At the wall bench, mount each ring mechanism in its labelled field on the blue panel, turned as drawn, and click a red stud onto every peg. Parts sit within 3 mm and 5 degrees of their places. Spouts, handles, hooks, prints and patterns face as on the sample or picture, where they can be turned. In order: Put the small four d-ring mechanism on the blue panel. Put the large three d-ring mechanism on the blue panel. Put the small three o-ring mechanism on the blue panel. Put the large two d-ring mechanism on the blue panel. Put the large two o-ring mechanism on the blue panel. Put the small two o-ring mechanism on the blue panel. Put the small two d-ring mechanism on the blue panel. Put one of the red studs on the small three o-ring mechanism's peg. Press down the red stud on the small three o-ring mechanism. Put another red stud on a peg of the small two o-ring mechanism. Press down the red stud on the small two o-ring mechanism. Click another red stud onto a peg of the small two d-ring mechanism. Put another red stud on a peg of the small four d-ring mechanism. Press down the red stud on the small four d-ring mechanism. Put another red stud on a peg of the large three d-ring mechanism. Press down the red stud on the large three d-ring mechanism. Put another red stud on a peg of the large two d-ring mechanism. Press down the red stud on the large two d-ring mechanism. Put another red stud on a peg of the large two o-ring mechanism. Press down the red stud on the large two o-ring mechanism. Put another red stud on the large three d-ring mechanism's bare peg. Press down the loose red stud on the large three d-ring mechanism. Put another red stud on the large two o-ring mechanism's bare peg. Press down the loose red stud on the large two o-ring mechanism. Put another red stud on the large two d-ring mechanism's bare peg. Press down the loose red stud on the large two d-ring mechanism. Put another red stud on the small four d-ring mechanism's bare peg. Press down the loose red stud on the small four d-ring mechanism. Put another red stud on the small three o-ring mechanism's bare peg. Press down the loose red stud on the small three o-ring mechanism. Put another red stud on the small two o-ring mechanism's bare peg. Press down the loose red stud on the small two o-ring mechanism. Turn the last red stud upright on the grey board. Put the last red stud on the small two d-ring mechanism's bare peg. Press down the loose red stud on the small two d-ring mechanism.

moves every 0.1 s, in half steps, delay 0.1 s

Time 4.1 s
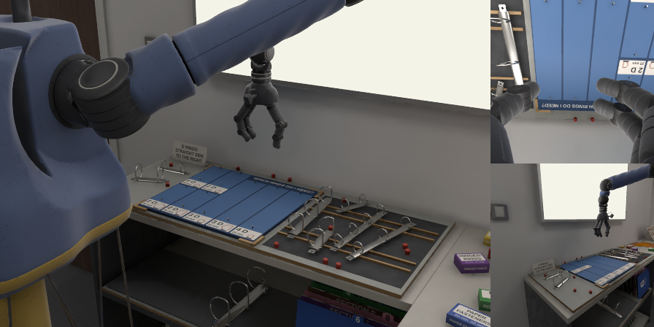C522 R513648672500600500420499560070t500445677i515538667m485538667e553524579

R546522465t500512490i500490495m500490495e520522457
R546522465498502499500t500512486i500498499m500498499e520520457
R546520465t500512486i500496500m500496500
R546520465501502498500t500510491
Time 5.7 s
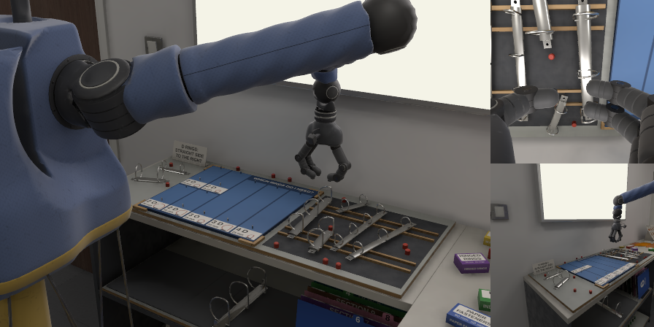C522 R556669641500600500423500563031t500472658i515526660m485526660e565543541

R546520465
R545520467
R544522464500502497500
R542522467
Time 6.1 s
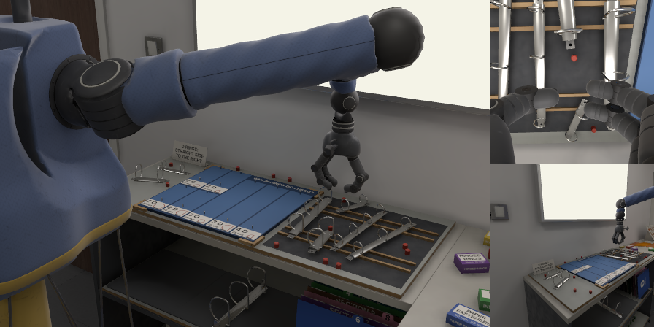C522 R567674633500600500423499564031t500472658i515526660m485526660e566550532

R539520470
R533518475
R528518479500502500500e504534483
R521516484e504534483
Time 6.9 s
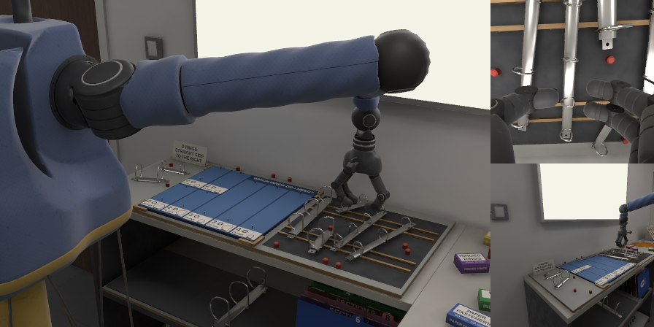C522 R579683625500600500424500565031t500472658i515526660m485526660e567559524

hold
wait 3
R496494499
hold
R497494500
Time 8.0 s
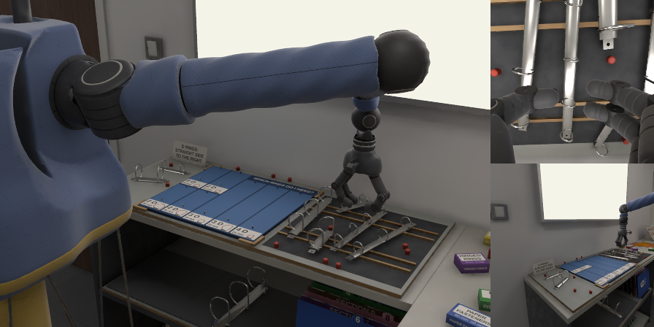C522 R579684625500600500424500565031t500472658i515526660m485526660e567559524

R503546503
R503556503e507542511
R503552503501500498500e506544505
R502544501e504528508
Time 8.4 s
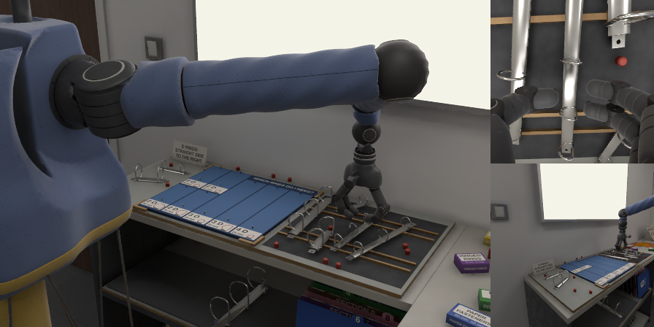C522 R580695625500600500424500565031t500472658i515526660m485526660e568564526

R499530502e502518510
R497520500e502514504
R497508500
R498500499
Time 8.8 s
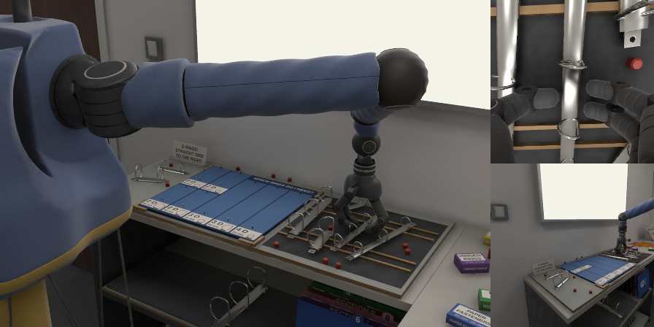C522 R581702626500600500424500565031t500472658i515526660m485526660e569568528

hold
hold
R497496500t500504500i500496500m500496500
Rt500505500i500495500m500495500
Ri500495500m500495500
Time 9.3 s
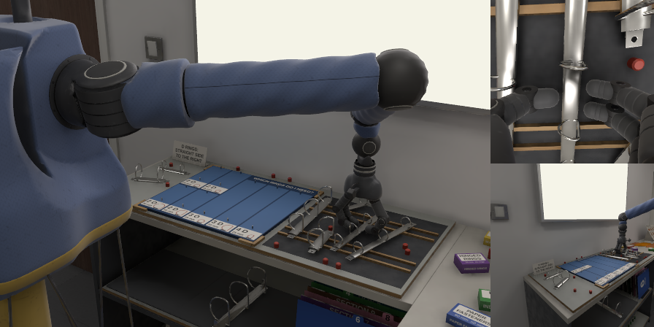C522 R581702625500600500424500565029t500473658i515525660m485525660e569568528

Rt500503500i500495500m500495500
Rt500503500i500495500m500495500
Rt500503500i500495500m500495500
Rt500503500i500495500m500495500
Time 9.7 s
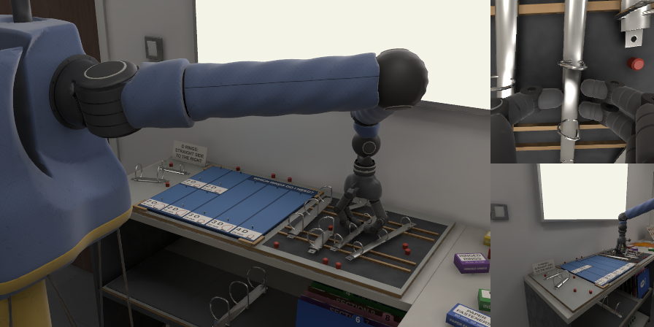C522 R581702626500600500424500565018t500478659i515519660m485519660e569568528

Rt500499500i500495500m500495500
Rt500500499i500500499m500500499
Rt500503498i500499499m500499499
Ri500500499m500500499
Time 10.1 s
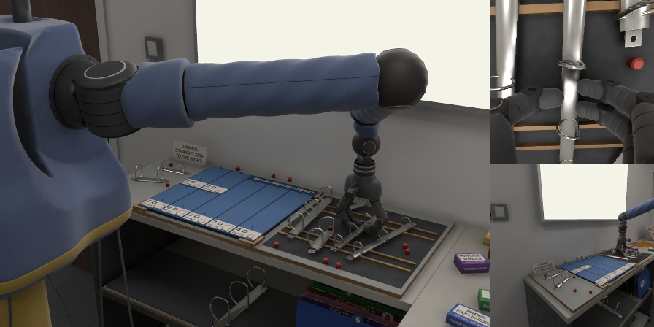C522 R581702626500600500424500565014t500479658i515515660m485516660e569568528

R497494500t500504499i500498500m500498500
R497492500i500498499m500498499
R497488500i500497499m500497499
R497482500t500503499
R497472500500498500500
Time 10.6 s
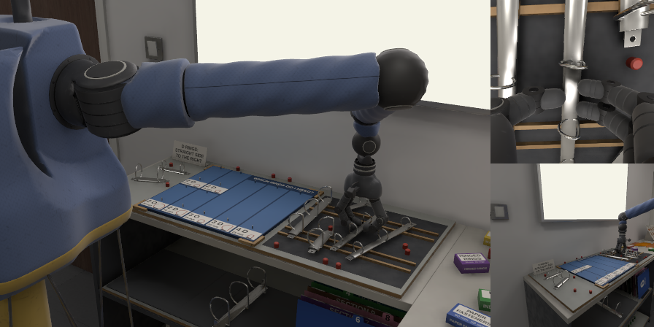C522 R581701626500600500424500565013t500480658i515516660m485516660e569568528

R496462499500490500500
R493452502500468500500
R489448507500448500500e497476503
R487450513500438500500e498472509
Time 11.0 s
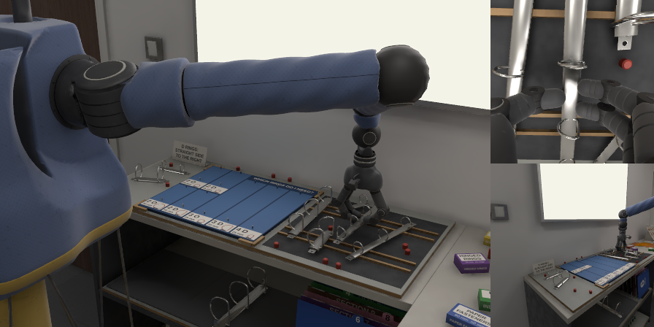C522 R580694626500600501417500556013t500480659i515515660m485515660e568566526

R481452518498436499500e499476514
R475460521498438499500e499480520
R470466527500438500500e499478527
R468472530499436502500e499478533
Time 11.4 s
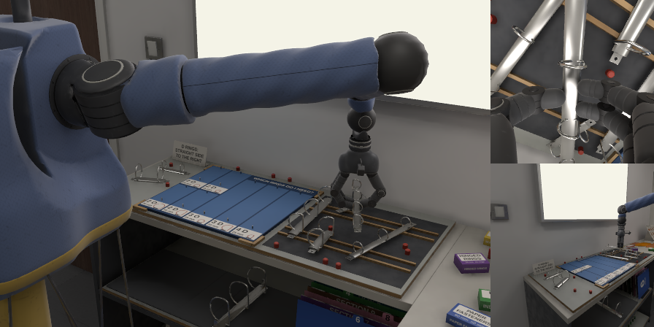C522 R577684629501600501401500512013t500480659i515515660m485515660e568560528

R464480532499436502500e500482536
R461488535500438500500e500488538
R463492537500438500500e500490538
R464496535500438500500e499490543
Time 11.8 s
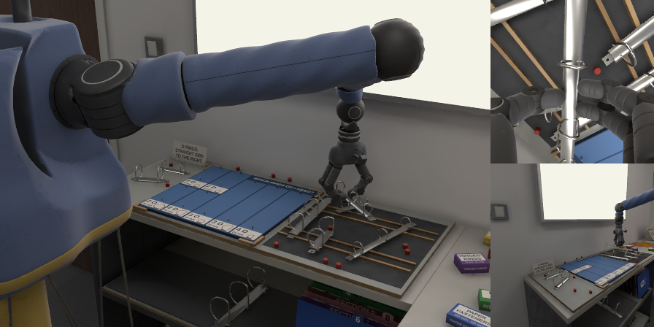C522 R570681637500600500407500464013t500480659i515515660m485515660e568555535

R462498534500438500500e497486542
R461498535500436500500e497488542
R461498535500436500500e501506534
R461500535502436501500e502520532
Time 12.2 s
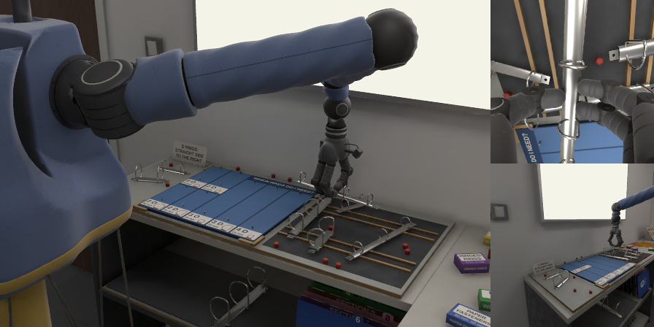C522 R562681645500600500434500425013t500480659i515515660m485515660e567551545

R461502533502438501500
R462500534501438498500
R461498535501438498500
R461498535500436500500
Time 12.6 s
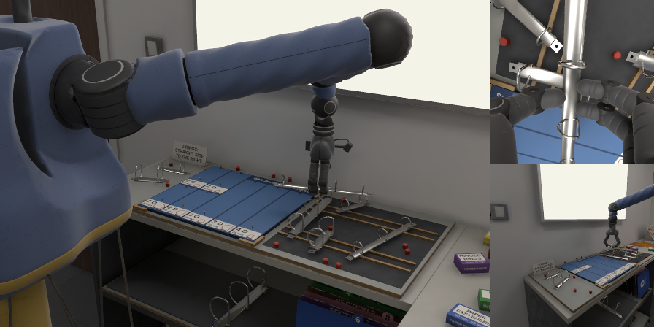C522 R554681652500600500476500403013t500480659i515515660m485515660e567553553

R462498534500436500500e491488547
R462500534502436501500e490490548
R461500535502438501500e491498547
R464502535500438500500e497520539
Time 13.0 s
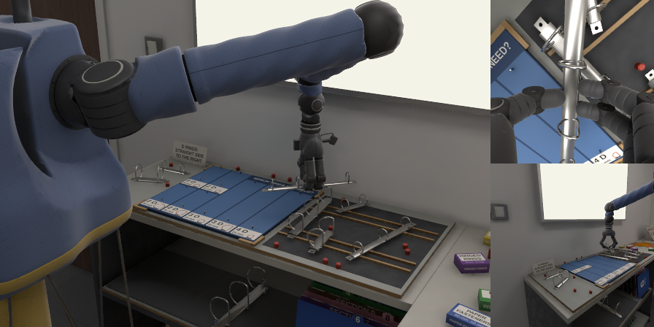C522 R546682660500600500525500403013t500480659i515515660m485515660e565550564

R462504534501438498500e498522534
R464506532502436501500
R464506532502440501500
R470512525500458500500
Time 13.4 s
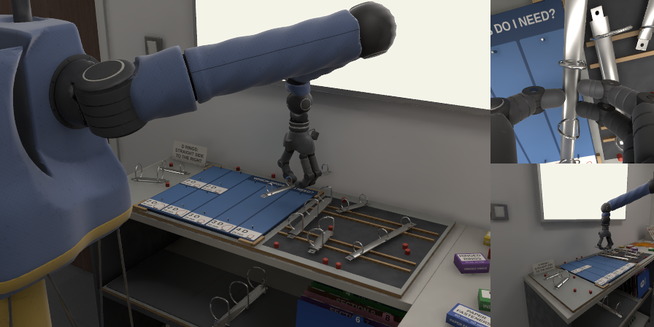C522 R539683668500600500567500426013t500480659i515515660m485515660e563551573

R479516516501476498500
R491508508
R496500502
hold
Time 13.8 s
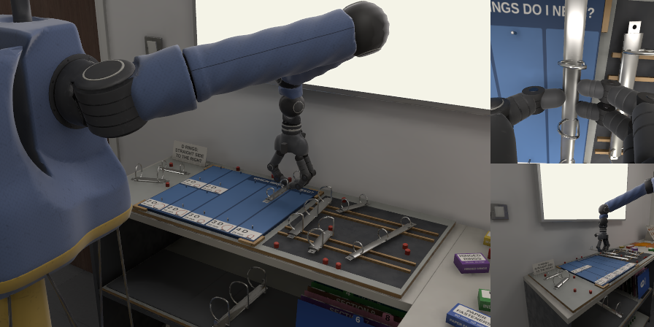C522 R534687672500600500582500442013t500480659i515515660m485515660e562552578

R497496497500500500500
R495496496
R487504487
R479514475
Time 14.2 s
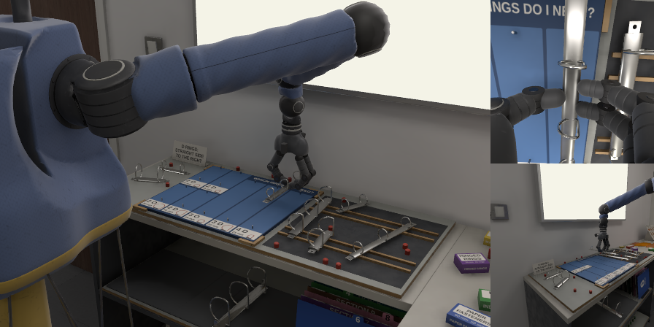C522 R534687672500600501582500442013t500480659i515515660m485515660e562552578

R470524461
R464528453498500499500e507516485
R464528453
R467522461e509532482
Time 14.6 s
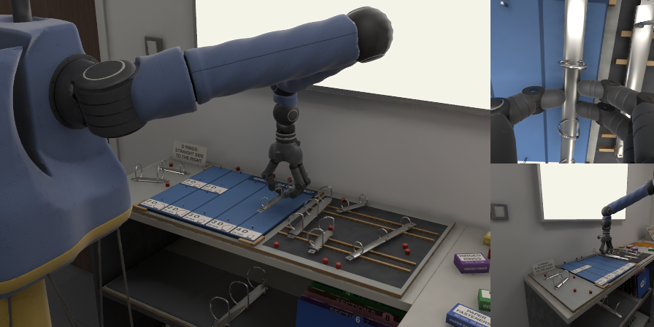C522 R529692664501600500582500442013t500480659i515515660m485515660e563555575

R475516470e511538480
R485510480e509534482
R490504490e505522491
Re501510498
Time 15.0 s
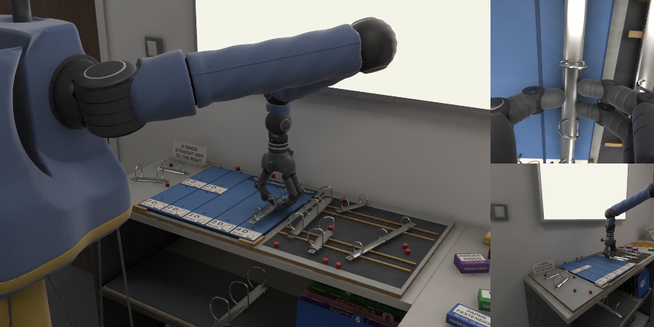C522 R524697657501600500582499442013t500480659i515515660m485515660e565561571

hold
hold
hold
hold
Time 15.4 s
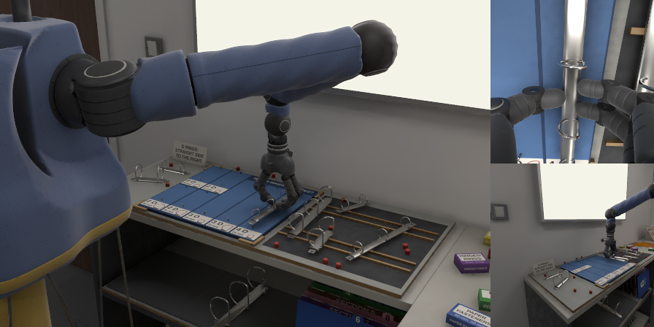C522 R523697657501600500582499442013t500480659i515515660m485515660e565561571

R498498499
R498498499
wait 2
R498498499
R498500499
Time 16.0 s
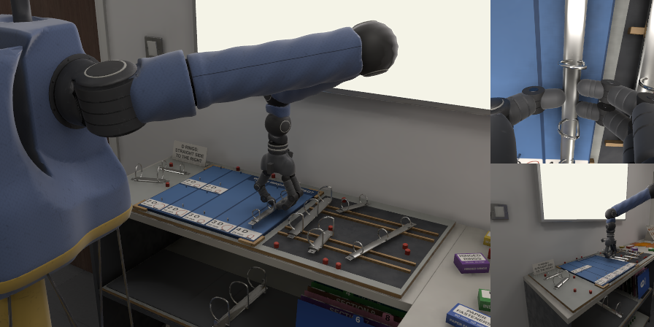C522 R523697657501600500582499442013t500480659i515515660m485515660e565561571

R498504499502498501500
R497506500
R497508500
R497508500
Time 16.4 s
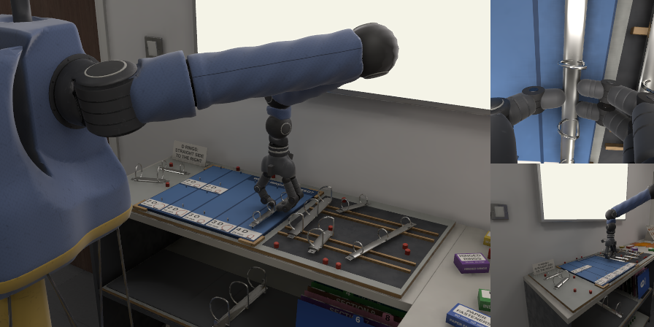C522 R523699657500600501582500443013t500480659i515515660m485515660e565562570

R498508499
R498508499
R497506500
hold
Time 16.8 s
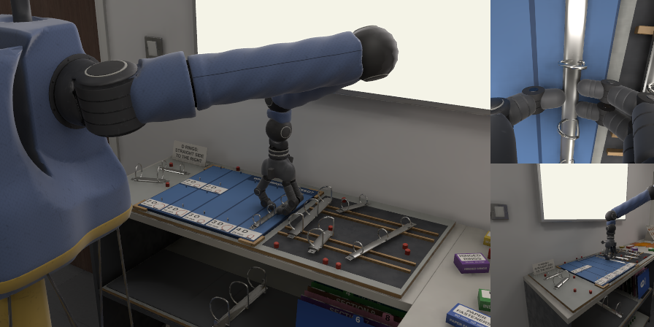C522 R524701657500600501582500443012t500480659i515515660m485515660e566564571

R498496499
hold
hold
hold
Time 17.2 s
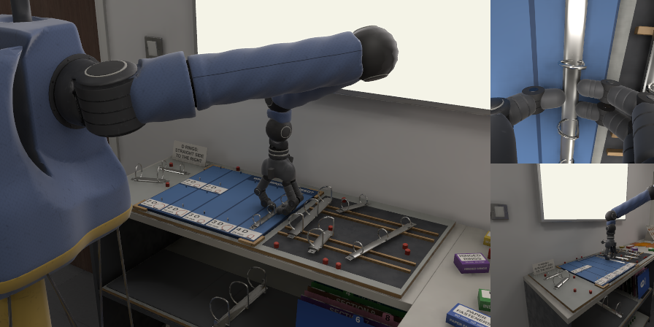C522 R524701657500600501582500443012t500480659i515515660m485515660e566564571

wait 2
R497498500t500502499i500499499m500499499
Rt500500499i500499500m500499500
Rt500498500i500502500m500502500
Rt500497500i500503500m500503500
Rt500496500i500505500m500505500
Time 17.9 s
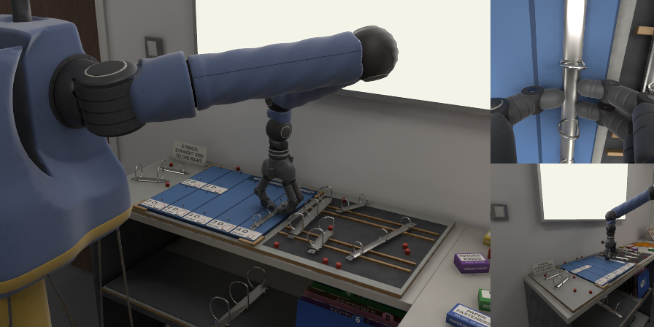C522 R524701657500600501582500443014t500479658i515516660m485516660e566564571

Rt500491501i500510500m500510500
Rt500487500i500512500m500512500
Rt500487500
Rt500490501
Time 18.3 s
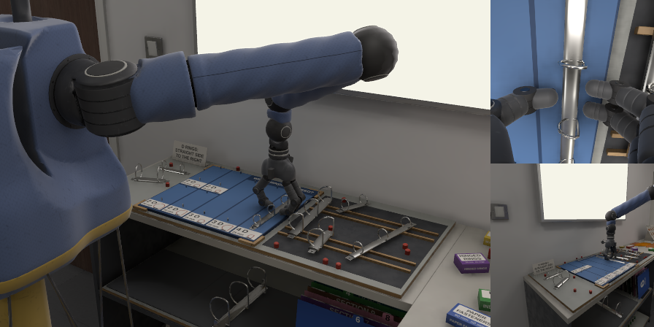C522 R524701657500600501582500443035t500469658i515527660m485527660e566564571

Rt500499500
Rt500503500
Rt500505500
hold
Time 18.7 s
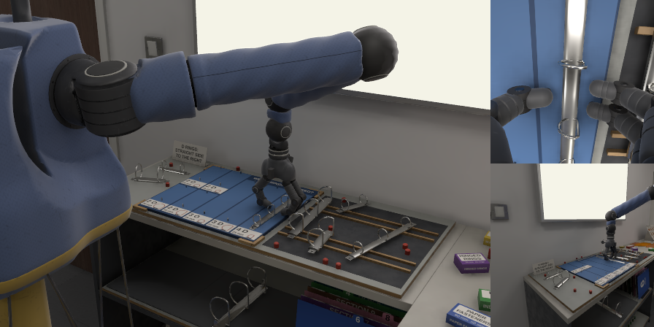C522 R524701657500600501582500443041t500466658i515529660m485529660e566564571

hold
R498490499i500501501m500501501
R498474499
R503454497
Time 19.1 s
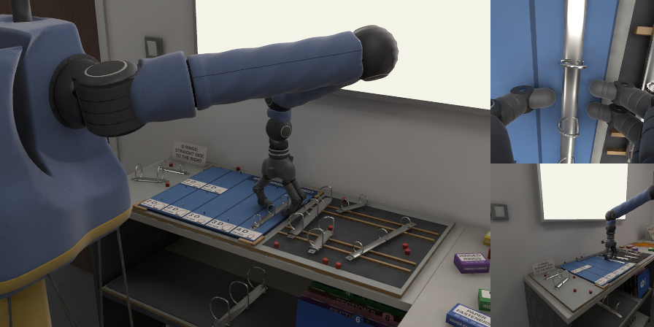C522 R524700657500600501582500443039t500468658i515530660m485530660e566564571

R510438490500498500500
R522432479500496500500
R536436468498494499500
R548452456498494499500e507476431
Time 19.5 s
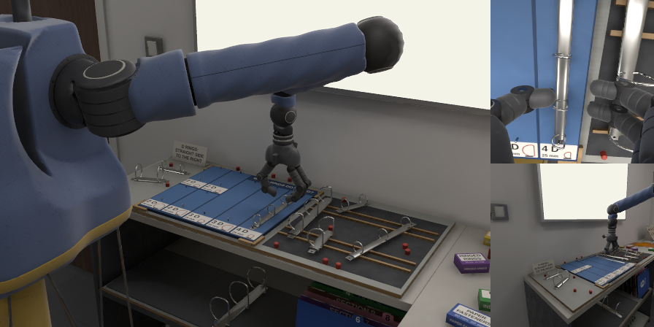C522 R528687654500600501583500445039t500468658i515530660m485530660e566558564

R557470451500494500500e506488425
R556484453e506502428
R547496458498496499500e504508447
R535502469498496499500e502508466
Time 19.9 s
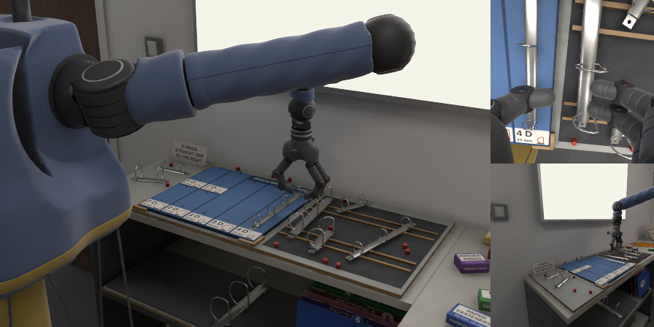C522 R540682643500600501585501448039t500468658i515530660m485530660e568555548

R521508481
R508510491
hold
R498498499
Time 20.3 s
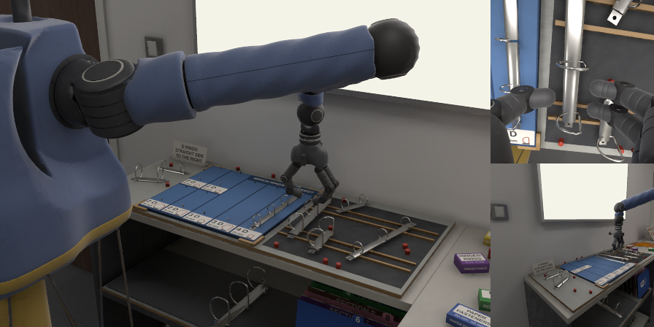C522 R544684640500600501586500449039t500468658i515530660m485530660e568556543

hold
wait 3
R494498501
hold
hold
